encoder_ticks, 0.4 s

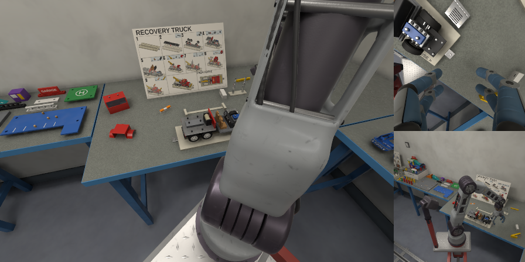R joints 69 11 125 -7 44 12, 443 -395 897, -7 -4 -100, 24 -97 2, 63, tips 18 -40 147, 18 40 147, -18 41 147, -18 -40 147. Torso joints 300. Base. Camera 299 134 1271, 48 -48 -73, -71 -70 0
2833,2176,3465,1971,2546,2185,63,18,-40,147,18,40,147,-18,41,147,-18,-40,147,300,0,0,2048

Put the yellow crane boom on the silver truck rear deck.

2963,2311,3295,1984,2598,2298,64,18,-40,147,18,40,147,-18,40,147,-18,-41,147,300,0,0,2048
